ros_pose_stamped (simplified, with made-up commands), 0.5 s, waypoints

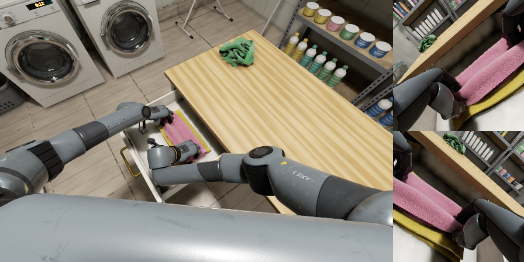R 411 69 706, 6 -6 -100, 63 -77 8, 16, tips 18 36 121, 25 67 124, 6 68 124, -14 66 121. L 560 196 703, 6 -6 -100, -64 76 -8, 19, tips 18 -33 121, 25 -66 124, 6 -69 124, -14 -67 122. Base. Head 5 62. Camera 113 6 1482, 47 4 -88, 9 -100 0
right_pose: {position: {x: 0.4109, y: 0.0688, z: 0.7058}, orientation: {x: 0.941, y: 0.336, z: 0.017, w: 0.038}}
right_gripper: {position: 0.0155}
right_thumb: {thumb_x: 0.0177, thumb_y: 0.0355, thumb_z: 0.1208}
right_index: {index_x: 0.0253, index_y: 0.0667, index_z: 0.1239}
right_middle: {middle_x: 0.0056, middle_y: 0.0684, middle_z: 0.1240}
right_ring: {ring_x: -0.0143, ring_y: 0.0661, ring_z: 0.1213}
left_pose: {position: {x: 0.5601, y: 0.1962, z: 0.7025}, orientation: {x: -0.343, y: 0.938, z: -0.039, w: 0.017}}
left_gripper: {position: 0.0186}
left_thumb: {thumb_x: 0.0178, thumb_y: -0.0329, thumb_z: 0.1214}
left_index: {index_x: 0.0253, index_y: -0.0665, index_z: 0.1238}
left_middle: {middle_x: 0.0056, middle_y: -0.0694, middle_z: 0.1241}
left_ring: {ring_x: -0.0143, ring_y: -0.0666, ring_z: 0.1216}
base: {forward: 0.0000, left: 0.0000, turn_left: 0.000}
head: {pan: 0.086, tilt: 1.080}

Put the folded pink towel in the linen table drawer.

right_pose: {position: {x: 0.4130, y: 0.0671, z: 0.7053}, orientation: {x: 0.941, y: 0.336, z: 0.016, w: 0.038}}
right_gripper: {position: 0.0006}
right_thumb: {thumb_x: 0.0196, thumb_y: 0.0533, thumb_z: 0.1144}
right_index: {index_x: 0.0242, index_y: 0.0509, index_z: 0.1204}
right_middle: {middle_x: 0.0056, middle_y: 0.0583, middle_z: 0.1222}
right_ring: {ring_x: -0.0141, ring_y: 0.0613, ring_z: 0.1205}
left_pose: {position: {x: 0.5612, y: 0.1958, z: 0.7005}, orientation: {x: -0.343, y: 0.938, z: -0.038, w: 0.013}}
left_gripper: {position: 0.0017}
left_thumb: {thumb_x: 0.0198, thumb_y: -0.0549, thumb_z: 0.1136}
left_index: {index_x: 0.0242, index_y: -0.0517, index_z: 0.1198}
left_middle: {middle_x: 0.0056, middle_y: -0.0585, middle_z: 0.1212}
left_ring: {ring_x: -0.0142, ring_y: -0.0621, ring_z: 0.1206}
head: {pan: 0.083, tilt: 1.079}
